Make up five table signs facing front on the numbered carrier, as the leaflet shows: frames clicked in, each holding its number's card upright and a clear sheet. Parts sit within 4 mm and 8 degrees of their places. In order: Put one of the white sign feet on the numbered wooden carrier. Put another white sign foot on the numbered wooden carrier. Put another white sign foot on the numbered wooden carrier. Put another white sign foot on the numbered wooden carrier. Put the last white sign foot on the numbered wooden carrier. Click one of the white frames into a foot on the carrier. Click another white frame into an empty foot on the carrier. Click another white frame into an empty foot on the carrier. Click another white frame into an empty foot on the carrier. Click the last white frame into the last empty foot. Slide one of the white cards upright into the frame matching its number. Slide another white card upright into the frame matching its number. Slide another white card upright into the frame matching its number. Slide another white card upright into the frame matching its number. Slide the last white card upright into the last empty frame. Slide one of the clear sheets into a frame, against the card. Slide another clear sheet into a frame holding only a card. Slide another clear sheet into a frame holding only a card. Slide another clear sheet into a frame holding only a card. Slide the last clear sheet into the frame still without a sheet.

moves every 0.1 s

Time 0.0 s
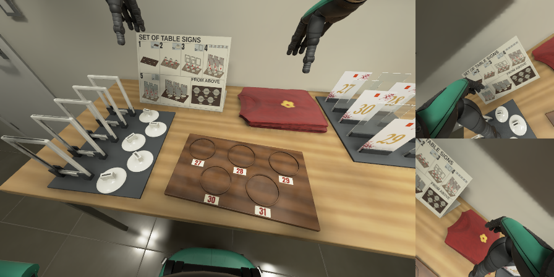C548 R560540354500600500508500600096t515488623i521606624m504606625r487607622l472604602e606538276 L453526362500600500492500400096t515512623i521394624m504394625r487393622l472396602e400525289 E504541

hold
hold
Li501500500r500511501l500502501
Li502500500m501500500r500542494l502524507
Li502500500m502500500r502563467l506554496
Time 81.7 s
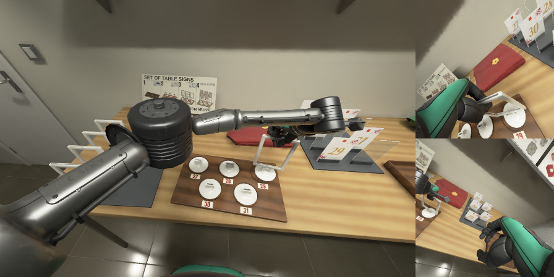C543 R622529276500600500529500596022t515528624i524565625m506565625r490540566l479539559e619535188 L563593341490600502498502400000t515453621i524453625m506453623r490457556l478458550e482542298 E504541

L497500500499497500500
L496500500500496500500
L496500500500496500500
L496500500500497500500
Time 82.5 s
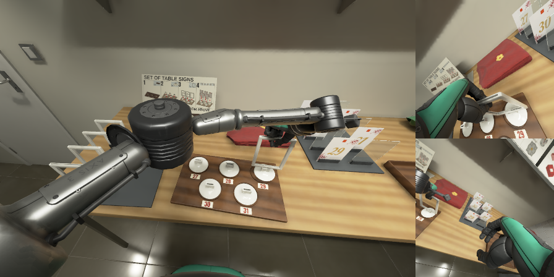C543 R622529276500600500529500596022t515528624i524565625m506565625r490540566l479539559e619535188 L560593341490599500507501400000t515453621i524453625m506453623r490457556l478458550e483542297 E504541

L499501500500499500500
hold
L499501500
hold
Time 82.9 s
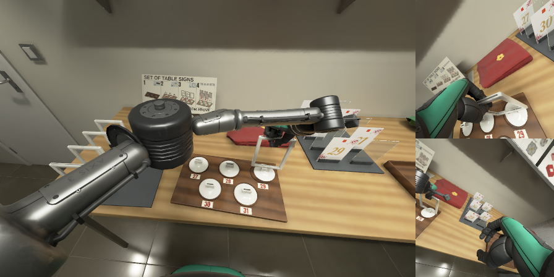C543 R622529276500600500529500596022t515528624i524565625m506565625r490540566l479539559e619535188 L560594341490599500508501400000t515453621i524453625m506453623r490457556l478458550e483542298 E504541

hold
hold
L502500499500499501500
L503499499500499502500
L504498500500499503500
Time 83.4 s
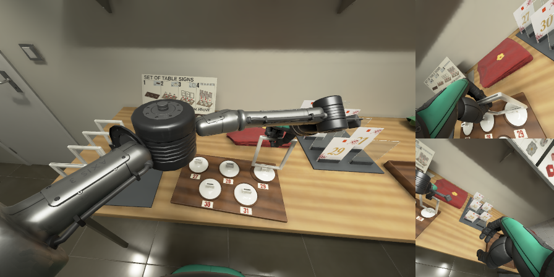C543 R622529276500600500529500596022t515528624i524565625m506565625r490540566l479539559e619535188 L561593341488599500508501400000t515453621i524453625m506453623r490457556l478458550e484542297 E504541

hold
L501499500t509465476
hold
L498499500
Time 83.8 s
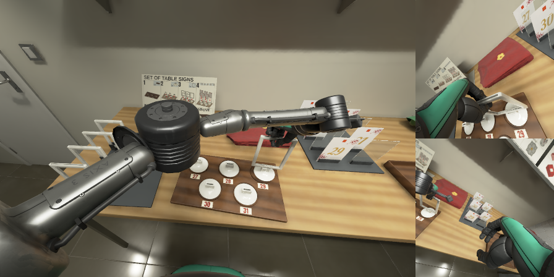C543 R622529276500600500529500596022t515528624i524565625m506565625r490540566l479539559e619535188 L561593341487599500509501400000t515453621i524453625m506453623r490457556l478458550e486542295 E504541

L497499500
L496499500
L496500500
L496500500i491524486
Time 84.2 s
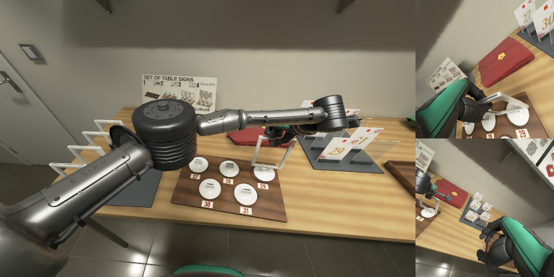C543 R622529276500600500529500596022t515528624i524565625m506565625r490540566l479539559e618535188 L560593341487599500509501400000t515453621i524453625m506453623r490457556l478458550e484542296 E504541

L497500500
hold
hold
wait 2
L499500500t508470482i492522488m498514491
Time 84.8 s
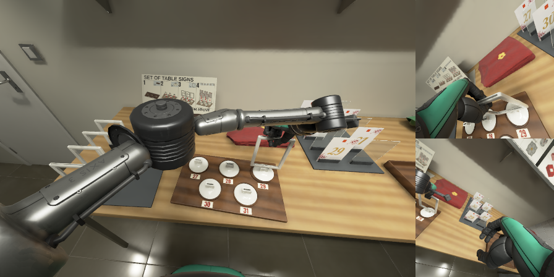C543 R622529276500600500529500596022t515528624i524565625m506565625r490540566l479539559e618535188 L559593341487599500509501400000t515453621i524452625m506453623r490457556l478458550e483542297 E504541

L499501500t506479489i494515492m499510494
Lt502493497i498506498m500503498
Lt499500500i499500500m500499500
Lt499501500i499499500m500499500
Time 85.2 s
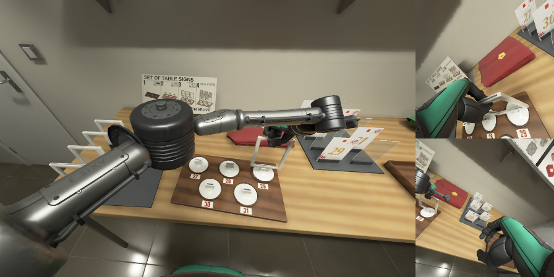C543 R622529276500600500529500596022t515528624i524565625m506565625r490540566l479539559e619535188 L559593341487599500509501400000t516456622i525451625m506452624r490457556l478458550e483542297 E504541

Lt499500499i499499499m500499499
Lt500500499i501496501m500498500
Lt500505499i501492499m500493500r500501501l500501501
Lt500513501i501484500m500487501r500500503l500501503
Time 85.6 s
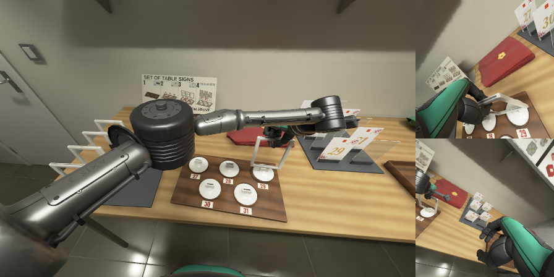C543 R622529276500600500529500596022t515528624i524565625m506565625r490540566l479539559e619535188 L559594341487599500509501400000t516458621i525448626m506449623r490457556l478459551e483542297 E504541

Lt499512502i500488499m500488501r500501504l501502506
Lt500507502i499492500m500492501r500503505
L500499500t500503501m500497501r500502505l500500502
L500495500501505498500t500501501r500501505l500500502
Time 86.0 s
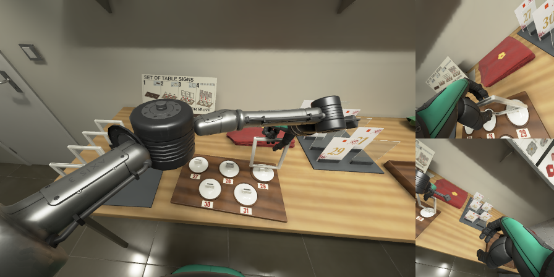C543 R622529276500600500529500596022t515528624i524565625m506565625r490540566l479539559e619535188 L559594341487599500509501400018t515470624i524436625m506436624r490460562l479461556e483542297 E504541

L499491500502510495500t500501501m500499501l501501502
L498488500502513494500l501501503
L498488500502513494500r500500501
L499488500502513494500
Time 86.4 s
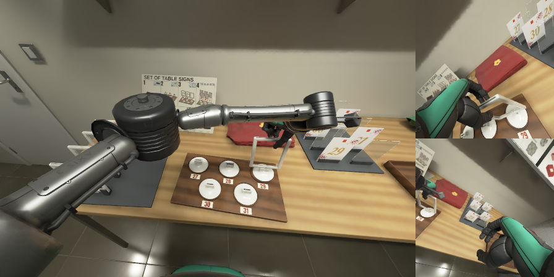C543 R622529276500600500528500596022t515528624i524565625m506565625r490540566l479539559e619535188 L559589341494600504493504400020t515471625i524436625m506436625r490460566l479461559e475541302 E504541

L499489499502512494500
L499493499501508496500
hold
hold
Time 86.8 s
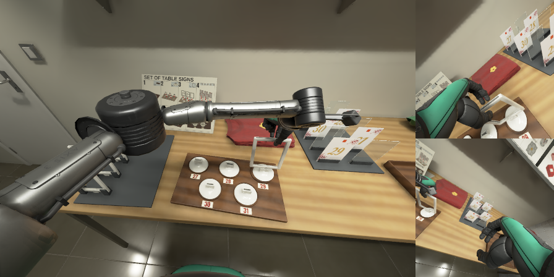C543 R622529276500600500529500596022t515528624i524565625m506565625r490540566l479539559e619535188 L559587341500600507482507402020t515471625i524436625m506436625r490460566l479461559e468541304 E504541

hold
L497500501499501496500
L493500502498502493500
L490500502498502491500
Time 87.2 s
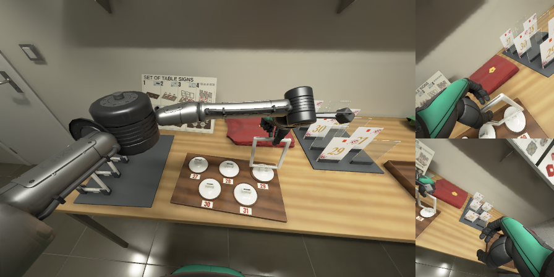C543 R622529276500600500529500596022t515528624i524565625m506565625r490540566l479539559e618535188 L557587341507600505481506402020t515471625i524436625m506436625r490460566l479461559e464542305 E504541

L491500501498502491500e477503505
L494500501499502494500e485501503
hold
hold
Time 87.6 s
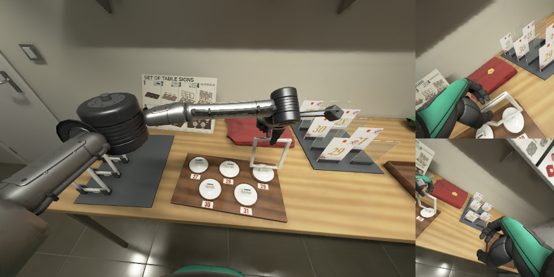C543 R622529276500600500528500596022t515528624i524565625m506565625r490540566l479539559e619536188 L556587342513599503479506402020t515471625i524436625m506436625r490460566l479461559e458543306 E504541

hold
Lt500494500i500504500m500505500
hold
Lt500494500i500504500m500505500
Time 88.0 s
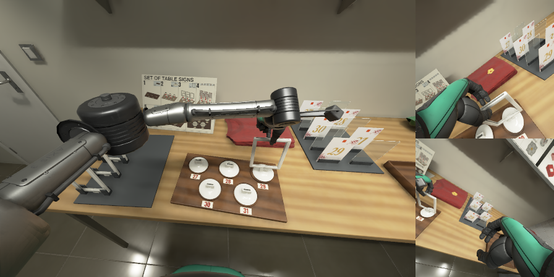C543 R622529276500600500529500596022t515528624i524565625m506565625r490540566l479539559e619536188 L556587342513599503479506402011t515466625i524439625m506440625r490460566l479461559e458543306 E504541

Lt500494500i500504500m500505500
Lt500495500i500504500m500505500
Lt500499499i500504500m500501499
Lt500495498i500501499m500502498
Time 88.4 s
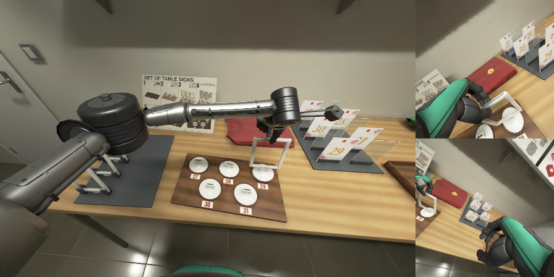C543 R622529276500600500529500596022t515528624i524565625m506565625r490540566l479539559e618536188 L556587342513599503479506402007t515464625i524443626m506442626r490460566l479461559e458543306 E504541

Lt501488496i499503499m500505498r500500498l500499499
Lt502481494i499505498m500508497r500500497l500500497
Lt502481493i498508497m499509496l501500497
Lr500500497l501499497
